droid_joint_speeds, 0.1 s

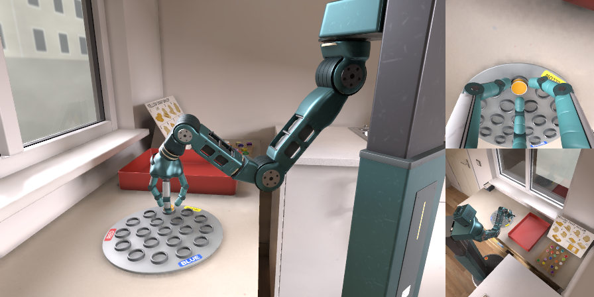R joints -66 31 99 -22 -95 -154, 315 432 854, 0 1 -100, -86 -52 0, 36, tips 0 -27 152, 23 13 152, -23 13 152. Torso joints 582. Base. Camera -394 735 1239, 79 -55 -27, -58 -82 -1

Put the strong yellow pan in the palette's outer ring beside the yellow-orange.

[0.07, 0.13, 0.19, 0.03, -0.28, -0.16, 0.75, 0.000, 0.000, 0.000, 0.000, 0.000, 0.000, 0.000, 0.000, 0.000, 0.000, 0.000, 0.000, 0.00]
